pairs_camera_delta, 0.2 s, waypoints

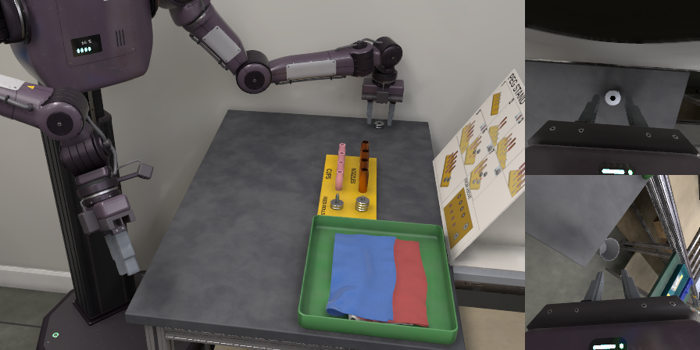R -230 157 1036, 33 94 7, 52 -12 -84, 31. L 334 -157 1733, 2 81 58, 98 9 -16, 46. Base. Camera 1604, -1 -86 -51

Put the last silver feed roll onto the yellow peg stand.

R: position x=+0 y=+0 z=+0 rotation rx=+0.1 ry=+0.1 rz=-0.1 | L: position x=+0 y=+4 z=+5 rotation rx=+0.0 ry=+0.1 rz=+0.0
